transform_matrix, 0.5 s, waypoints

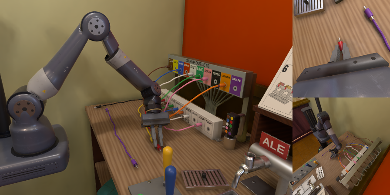R 499 -178 899, -13 -60 -79, -98 21 1, 13. Base. Camera 164 -813 1335, 38 86 -32, 91 -41 0
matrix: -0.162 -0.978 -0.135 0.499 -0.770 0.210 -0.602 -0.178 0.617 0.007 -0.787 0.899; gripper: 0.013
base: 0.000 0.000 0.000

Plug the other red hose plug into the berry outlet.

matrix: 0.081 -0.995 0.058 0.435 -0.787 -0.099 -0.609 -0.136 0.612 0.004 -0.791 0.920; gripper: 0.000
